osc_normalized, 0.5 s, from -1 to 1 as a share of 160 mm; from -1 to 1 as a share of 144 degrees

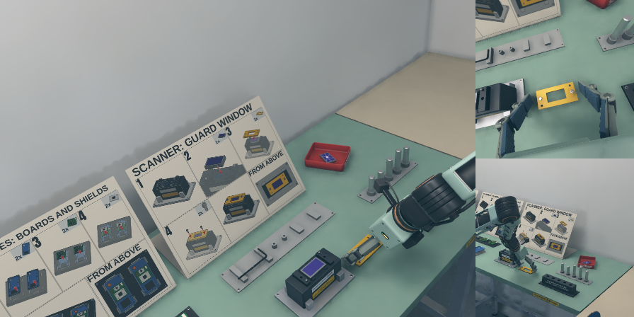R 468 -80 24, 54 3 -84, 7 -100 1, 109. Camera 27 461 793, 71 -41 -57, -59 -79 -16

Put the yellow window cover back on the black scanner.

[0.001, -0.005, -0.011, 0.000, 0.000, 0.000, 0.04]
